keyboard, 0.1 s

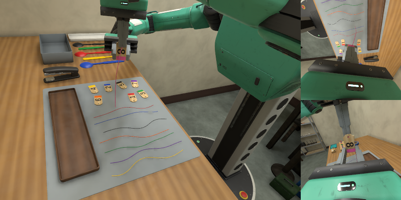R -59 252 541, 12 1 -99, -99 -1 -12, 29. L -53 200 519, -1 100 6, -99 0 -11, 0. Base. Camera 483, 8 60 79, 99 -13 0

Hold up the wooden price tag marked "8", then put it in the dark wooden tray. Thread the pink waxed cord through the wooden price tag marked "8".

R> x29
